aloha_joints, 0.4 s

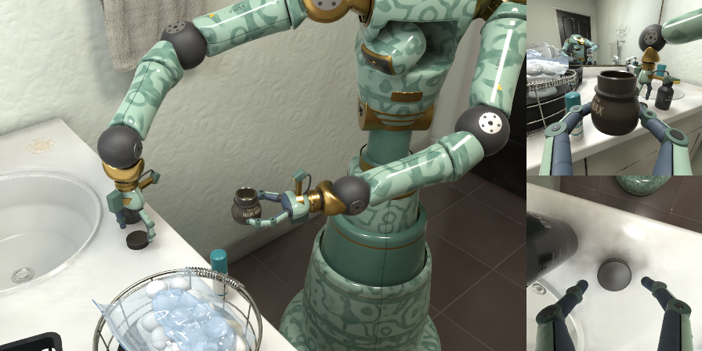R joints 23 74 -31 69 80 -74 -69, 318 -503 27, 0 0 -100, 54 84 0, 53, tips 0 -32 97, 0 32 97. L joints 53 -11 -92 60 -125 -15 -94, 362 -304 107, 26 -97 2, -97 -26 -2, 38, tips 0 26 96, 0 -23 96. Torso joints 387. Camera 1020 -276 644, -82 -1 -58, 0 100 0
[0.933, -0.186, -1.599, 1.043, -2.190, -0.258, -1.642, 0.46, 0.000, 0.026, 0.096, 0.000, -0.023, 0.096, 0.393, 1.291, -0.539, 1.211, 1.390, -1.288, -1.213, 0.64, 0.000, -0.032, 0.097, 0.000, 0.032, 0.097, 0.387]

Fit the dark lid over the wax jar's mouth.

[0.935, -0.187, -1.600, 1.039, -2.193, -0.261, -1.645, 0.28, 0.000, -0.007, 0.081, 0.000, 0.021, 0.065, 0.395, 1.247, -0.545, 1.168, 1.356, -1.271, -1.225, 0.64, 0.000, -0.032, 0.097, 0.000, 0.032, 0.097, 0.386]
